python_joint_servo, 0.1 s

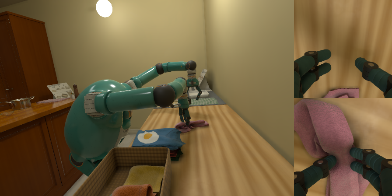R joints 121 36 -74 94 90 -91 -28, 496 35 814, 6 1 -100, -37 93 -2, 20, tips 0 -19 145, 12 18 147, -12 19 146. L joints 138 78 -98 92 -69 88 39, 557 278 900, -1 -1 -100, 100 -1 -1, 36, tips 0 27 145, 12 -26 147, -12 -26 147. Torso joints 319. Base. Camera 512 -887 1156, -24 95 -18, 97 22 -12
right.servo_j([2.112, 0.634, -1.291, 1.633, 1.570, -1.585, -0.484])
right.gripper.move(0.020)
right.move_thumb(0.000, -0.019, 0.145)
right.move_index(0.012, 0.018, 0.147)
right.move_middle(-0.012, 0.019, 0.146)
left.servo_j([2.412, 1.367, -1.715, 1.603, -1.211, 1.531, 0.688])
left.gripper.move(0.036)
left.move_thumb(0.000, 0.027, 0.145)
left.move_index(0.012, -0.026, 0.147)
left.move_middle(-0.012, -0.026, 0.147)
torso.move(0.319)
base.move(0.000, 0.000, 0.000)

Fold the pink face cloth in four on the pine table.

right.servo_j([2.108, 0.634, -1.290, 1.637, 1.574, -1.585, -0.479])
right.gripper.move(0.018)
right.move_thumb(0.000, -0.018, 0.145)
right.move_index(0.012, 0.018, 0.146)
right.move_middle(-0.012, 0.018, 0.147)
left.move_middle(-0.012, -0.027, 0.147)
